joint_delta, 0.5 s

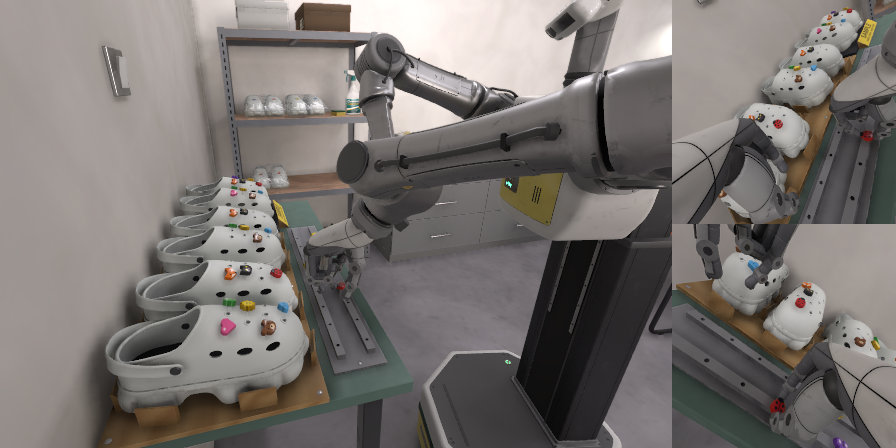R joints 115 19 -127 117 41 -50 137, 557 94 19, 1 0 -100, 98 21 1, 8, tips 16 32 134, 17 67 135, 7 47 78, -11 44 69. L joints 92 81 -96 114 -104 40 -141, 576 248 106, 1 0 -100, -93 38 -2, 16, tips 15 -28 134, 16 -73 135, 7 -47 80, -11 -44 71. Torso joints 613. Camera 586 733 430, -3 -92 -39, -100 3 -1

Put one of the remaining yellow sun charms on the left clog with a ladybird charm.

R528558493524489508475492t501512497i501488497m500500494r500500494 L501486502499490506517499t500500500i500500500m500500500r500500500
